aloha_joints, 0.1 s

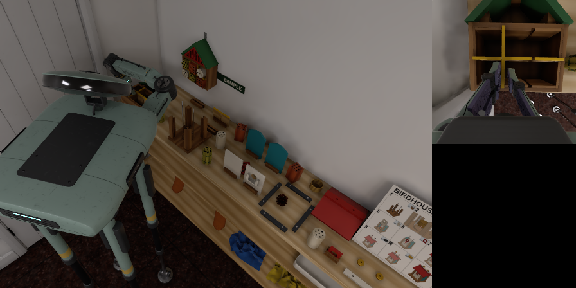R joints 19 108 -91 93 88 -92 102, 771 217 109, 31 -16 -94, -48 -88 -1, 13. Torso joints 611. Base. Camera -502 -506 1187, 67 11 -73, 22 -97 6
[0.335, 1.884, -1.585, 1.626, 1.535, -1.610, 1.786, 0.11, 0.611, 0.000, 0.000, 0.000]

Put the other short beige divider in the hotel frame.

[0.440, 1.920, -1.520, 1.674, 1.580, -1.594, 1.666, 0.11, 0.612, 0.000, 0.000, 0.000]
